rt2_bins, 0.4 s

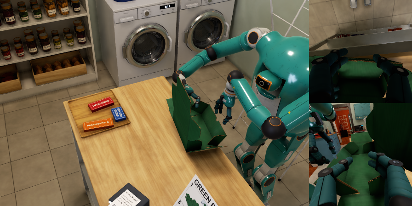R 468 -133 943, 19 98 -9, 98 -20 -9, 36, tips 0 -27 146, 12 26 147, -12 26 147. L 356 -22 929, 13 -4 -99, 19 98 -1, 60, tips 0 39 146, 12 -38 147, -12 -38 147. Base. Camera 1157 926 2044, -32 -69 -65, -91 41 0

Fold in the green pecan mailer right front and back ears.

0 128 128 128 128 128 128 181 128 128 128 128 128 128 128 128 128 131 125 108 129 127 128 133 128 128 128 128 128 128 128 128 128 128 128 128
